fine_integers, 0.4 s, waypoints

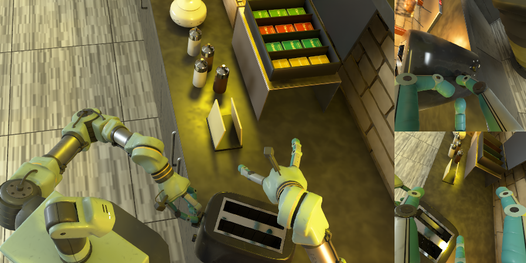R 439 -266 362, 63 37 -68, 53 -85 3, 142, tips 0 -82 147, 71 41 147, -71 41 147. L 320 -130 109, -12 -78 -62, -81 44 -39, 10, tips 0 -1 146, 16 -10 109, -16 -9 109. Camera -122 -323 1268, 50 25 -83, 55 -83 8
43949,-26593,36211,-26050,-7694,-11506,14210,0,-8181,14669,7068,4079,14675,-7068,4079,14675,32007,-12990,10919,10584,-22103,9829,964,0,-66,14643,1625,-973,10855,-1636,-938,10865

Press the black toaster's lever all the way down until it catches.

43906,-26583,36226,-26056,-7698,-11515,14210,0,-8180,14669,7068,4079,14675,-7068,4079,14675,31997,-13011,8916,10579,-22089,9838,945,0,19,14690,1633,-985,10847,-1604,-893,10875
